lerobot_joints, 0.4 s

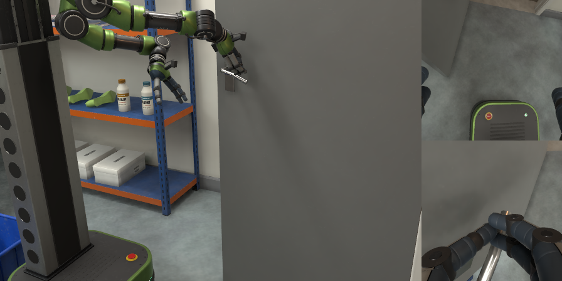R joints -46 38 43 57 -40 84, 558 356 1030, 35 38 -86, 24 -92 -31, 0, tips 0 -3 144, 12 5 146, -12 4 146. L joints 56 -25 102 50 -109 24, 305 277 915, 52 -19 -83, -6 -98 19, 126, tips 0 75 145, 12 -74 147, -12 -74 147. Torso joints 816. Camera 1184 -1033 1342, -45 82 -35, 88 47 -3
{"right_j1.pos": -45.7, "right_j2.pos": 38.5, "right_j3.pos": 43.1, "right_j4.pos": 56.8, "right_j5.pos": -39.8, "right_j6.pos": 83.6, "right_grip.pos": 0, "right_thumb_x.pos": 0.0, "right_thumb_y.pos": -3.4, "right_thumb_z.pos": 144.4, "right_index_x.pos": 11.5, "right_index_y.pos": 5.2, "right_index_z.pos": 146.3, "right_middle_x.pos": -11.5, "right_middle_y.pos": 4.1, "right_middle_z.pos": 145.8, "left_j1.pos": 56.3, "left_j2.pos": -24.8, "left_j3.pos": 101.8, "left_j4.pos": 50.5, "left_j5.pos": -108.6, "left_j6.pos": 23.6, "left_grip.pos": 100, "left_thumb_x.pos": 0.0, "left_thumb_y.pos": 75.2, "left_thumb_z.pos": 145.4, "left_index_x.pos": 11.5, "left_index_y.pos": -74.1, "left_index_z.pos": 146.5, "left_middle_x.pos": -11.5, "left_middle_y.pos": -74.1, "left_middle_z.pos": 146.5, "t1.pos": 816.1}

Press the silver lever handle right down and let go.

{"right_j1.pos": -47.5, "right_j2.pos": 39.1, "right_j3.pos": 35.9, "right_j4.pos": 60.7, "right_j5.pos": -32.3, "right_j6.pos": 78.3, "right_grip.pos": 0, "right_thumb_x.pos": 0.0, "right_thumb_y.pos": -2.7, "right_thumb_z.pos": 144.1, "right_index_x.pos": 11.5, "right_index_y.pos": 3.7, "right_index_z.pos": 145.6, "right_middle_x.pos": -11.5, "right_middle_y.pos": 4.6, "right_middle_z.pos": 145.7, "left_j1.pos": 56.3, "left_j2.pos": -24.8, "left_j3.pos": 101.9, "left_j4.pos": 50.5, "left_j5.pos": -108.6, "left_j6.pos": 23.6, "left_grip.pos": 100, "left_thumb_x.pos": 0.0, "left_thumb_y.pos": 75.2, "left_thumb_z.pos": 145.4, "left_index_x.pos": 11.5, "left_index_y.pos": -74.1, "left_index_z.pos": 146.5, "left_middle_x.pos": -11.5, "left_middle_y.pos": -74.1, "left_middle_z.pos": 146.5, "t1.pos": 816.0}
